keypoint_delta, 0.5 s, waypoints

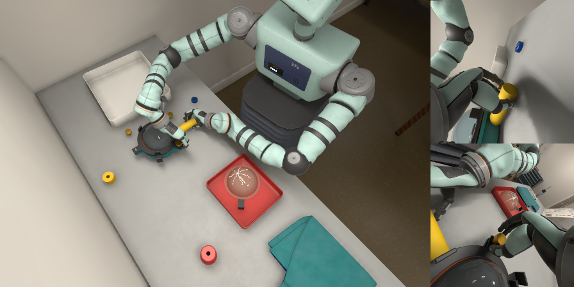R -129 894 498, 0 100 0, 85 0 -53, 32, tips 13 17 104, 18 62 105, 3 62 105. L -92 956 624, -54 84 -1, 56 35 -75, 25, tips 12 -20 104, 18 -58 105, -3 -58 105. Base. Camera 979, 1 88 48, 100 -1 0

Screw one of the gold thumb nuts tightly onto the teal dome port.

R500499499490501484511500512t500500500i500500500m500501500 L499500498492496511508506489t507449464i498540476m506524488 B500500500
